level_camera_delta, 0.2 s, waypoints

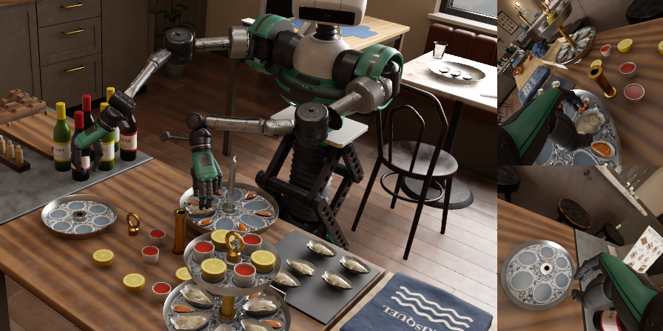R -389 924 1656, 1 100 1, -92 1 -39, 16, tips 15 31 124, 24 62 125, 7 62 125, -10 40 66, -21 39 60. L -51 946 1570, 0 100 0, -39 0 92, 55, tips 15 -12 124, 24 -82 126, 7 -82 125, -10 -40 66, -21 -39 59. Base. Camera 1061, 4 46 88, 100 -9 0

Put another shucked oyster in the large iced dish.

R500500500500500500501t500500500i501500500m500500500r500500500l500500500 L515490482500500500508t500504500i500496500m500495500r500500500l500500500 B500500500
